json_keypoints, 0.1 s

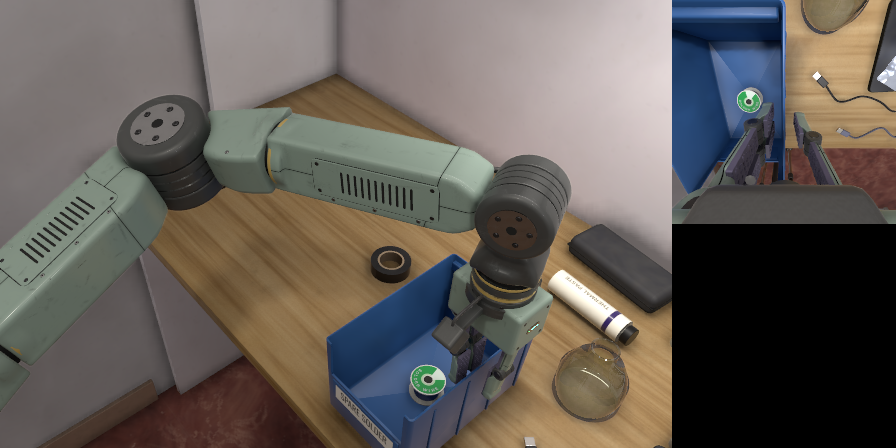R 570 -437 867, 0 0 -100, -46 -89 0, 25. Camera 115 -456 1478, 68 29 -67, 39 -92 0
{"arm": {"points": [569.5, -437.8, 987.2, 580.1, -417.4, 867.3, 559.6, -457.4, 867.2]}}

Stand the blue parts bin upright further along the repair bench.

{"arm": {"points": [569.3, -437.7, 982.3, 574.1, -428.4, 862.3, 564.8, -446.6, 862.3]}}
